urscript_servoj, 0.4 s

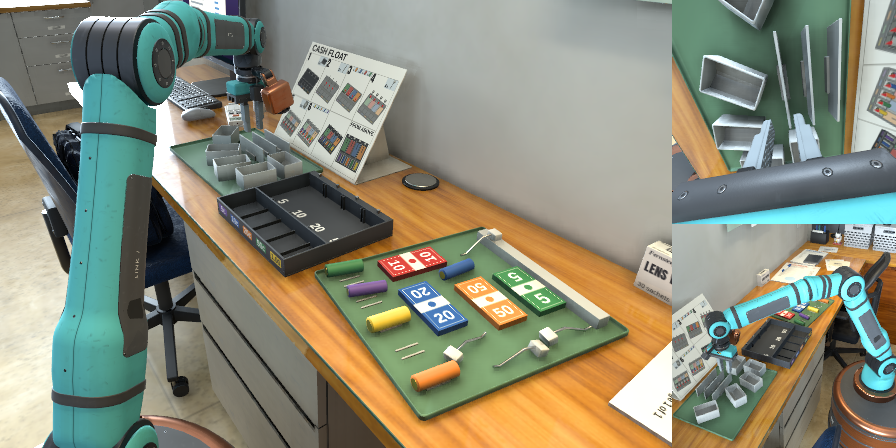R joints -58 24 77 0 79 132, 503 707 106, 0 -1 -100, 96 28 0, 26. Camera 199 -577 561, 34 80 -50, 92 -39 0
servoj([-1.0132, 0.4210, 1.3402, -0.0071, 1.3827, 2.3035])
rq_move(194)

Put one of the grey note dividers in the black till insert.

servoj([-1.0339, 0.4782, 1.3079, 0.0025, 1.3515, 2.3923])
